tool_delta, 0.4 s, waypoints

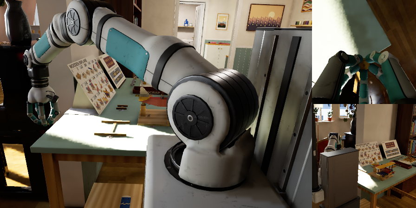R -439 380 804, 0 100 0, -100 0 1, 20, tips 0 -18 146, 18 -6 146, 10 15 145, -11 15 146, -17 -5 146. Base. Camera 455, 1 34 94, 100 -4 0

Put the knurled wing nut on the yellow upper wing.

R500500426500500500485t500506498i490503496m496494497r507493495l509502496 B500500500
